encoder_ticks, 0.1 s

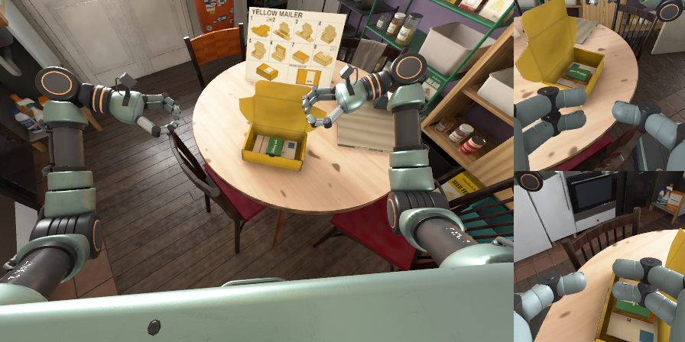R joints 34 23 89 91 -105 31, 540 -165 1014, -1 90 -44, 100 1 -1, 22, tips 0 -20 129, 12 19 131, -12 19 130. L joints 34 23 90 91 -104 31, 540 166 1016, 0 -90 -44, -100 0 1, 22, tips 0 20 129, 12 -19 131, -12 -19 130. Torso joints 647. Base. Camera 123 -5 1395, 54 -4 -84, -8 -100 0
2436,2308,3063,3081,858,2397,22,0,-20,129,12,19,131,-12,19,130,2435,2312,3067,3085,862,2401,22,0,20,129,12,-19,131,-12,-19,130,647,0,0,2048

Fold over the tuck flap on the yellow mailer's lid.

2436,2309,3064,3082,858,2397,22,0,-20,129,12,20,130,-12,18,131,2434,2312,3069,3085,863,2402,21,0,20,130,12,-19,130,-12,-19,130,647,21,30,1975
